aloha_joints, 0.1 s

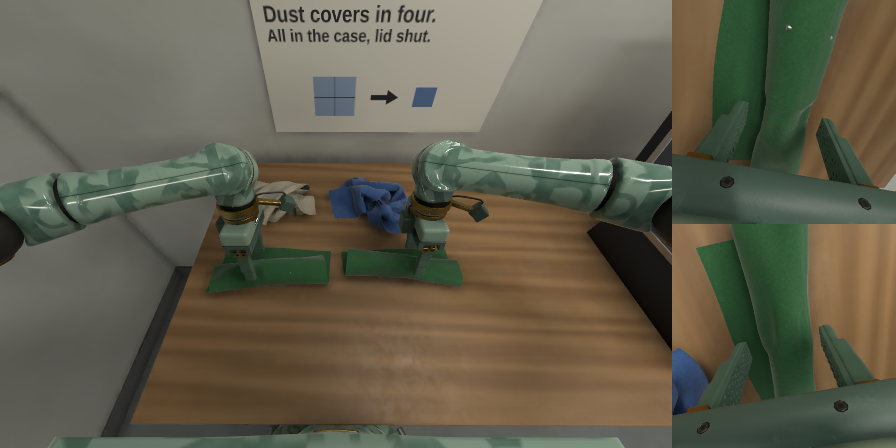R joints 88 38 -95 100 121 -103 5, 445 -168 50, -20 0 -98, -98 0 20, 66. L joints 82 39 -88 103 121 -109 9, 433 171 51, -22 0 -98, -98 -1 22, 66. Torso joints 288. Base. Head 0 52. Camera 162 0 517, 62 0 -78, 0 -100 0
[1.435, 0.683, -1.540, 1.793, 2.117, -1.902, 0.162, 0.60, 1.530, 0.656, -1.659, 1.749, 2.113, -1.793, 0.080, 0.60, 0.288, 0.000, 0.000, 0.000, 0.001, 0.901]

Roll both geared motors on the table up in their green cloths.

[1.415, 0.734, -1.528, 1.936, 1.942, -1.845, 0.220, 0.60, 1.520, 0.708, -1.653, 1.895, 1.930, -1.728, 0.160, 0.60, 0.288, 0.000, 0.000, 0.000, 0.001, 0.900]
